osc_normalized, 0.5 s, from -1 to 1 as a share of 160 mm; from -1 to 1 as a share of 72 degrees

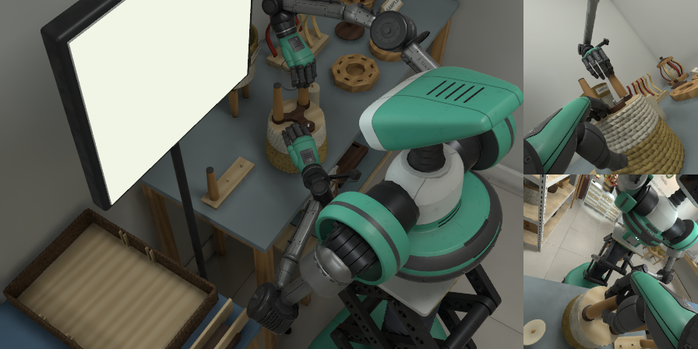R 524 -176 245, -1 0 -100, -97 23 1, 16, tips 15 32 123, 21 64 125, 4 63 125, -12 60 121, -28 62 110. L 441 -78 115, 64 -42 -65, -59 28 -76, 78, tips 15 0 124, 21 -93 125, 4 -93 125, -12 -94 121, -28 -95 107. Base. Camera -351 832 1506, 45 -43 -78, -72 -69 -4

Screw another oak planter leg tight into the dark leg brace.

[-0.008, 0.003, -0.005, -0.011, 0.003, -0.801, 0.98, 0.001, 0.035, -0.018, -0.001, -0.029, -0.014, 0.005, -0.015, -0.004, 0.000, -0.014, -0.002, 0.000, 0.000, 0.000, 0.000, 0.000, 0.000, 0.000, 0.000, 0.000, -0.31, 0.000, 0.000, 0.000, 0.000, 0.000, 0.000, 0.000, 0.000, 0.000, 0.000, 0.000, 0.000, 0.000, 0.000, 0.000, 0.000, 0.000, 0.000]
